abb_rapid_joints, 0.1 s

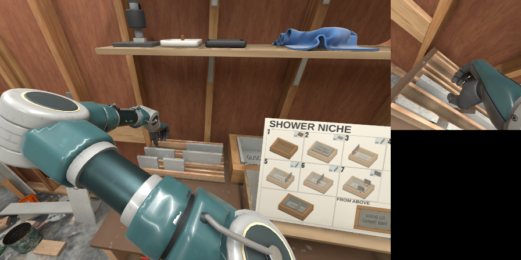R joints 112 -3 118 94 -99 -28 -21, 499 -548 148, 0 -1 -100, 34 -94 1, 26, tips 15 26 124, 21 67 125, 4 68 126, -13 68 121, -27 70 109. Torso joints 720. Base. Head -66 33. Camera 90 -86 601, 34 -76 -55, -91 -41 0
MoveAbsJ [111.8,-2.8,117.6,93.8,-98.9,-27.6,-20.6], vmax, fine, tool0;
g_MoveTo 26.0;
Set_thumb [15.1,26.4,124.4];
Set_index [21.4,67.2,125.5];
Set_middle [4.3,67.6,125.5];
Set_ring [-13.0,67.9,121.5];
Set_little [-27.3,69.9,109.1];
Set_torso [719.9];
Set_base [0.0,0.0,0.0];
Set_head [-66.0,33.0];

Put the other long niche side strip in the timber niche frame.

MoveAbsJ [111.7,-2.9,117.5,93.7,-99.1,-27.7,-20.2], vmax, fine, tool0;
g_MoveTo 26.3;
Set_thumb [15.1,26.5,124.4];
Set_middle [4.4,68.0,125.5];
Set_ring [-13.0,68.0,121.4];
Set_little [-27.4,70.1,109.1];
Set_base [0.2,0.1,0.0];
Set_head [-65.9,33.0];
